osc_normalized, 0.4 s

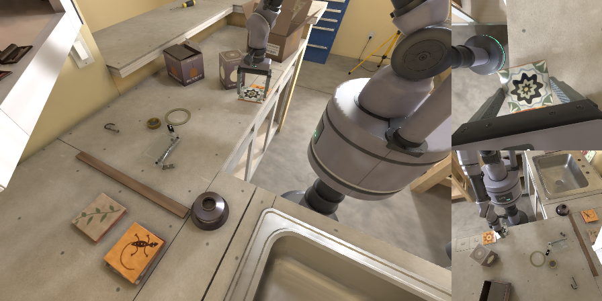R 463 -57 988, 0 1 -100, 98 22 0, 101. Camera 218 650 1472, 30 -58 -76, -88 -47 0

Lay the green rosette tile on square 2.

[-0.027, -0.607, 0.030, 0.007, -0.008, -0.258, -0.66]
